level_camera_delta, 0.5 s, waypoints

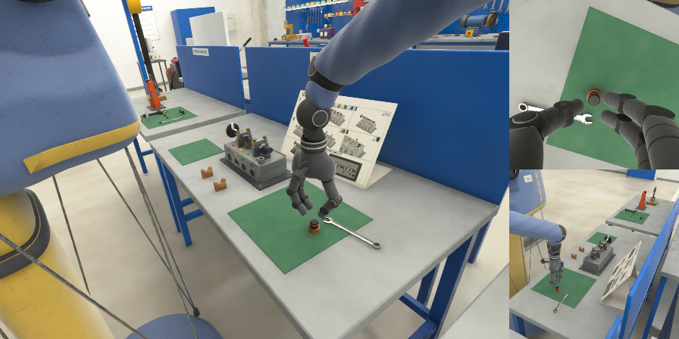R 115 455 596, 0 100 0, -76 0 65, 25, tips 0 -27 175, 15 22 177, -15 21 177. Camera 539, -5 47 88, 100 10 0

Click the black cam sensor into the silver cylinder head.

R504513503500500500505t500499502i500504502m500505502
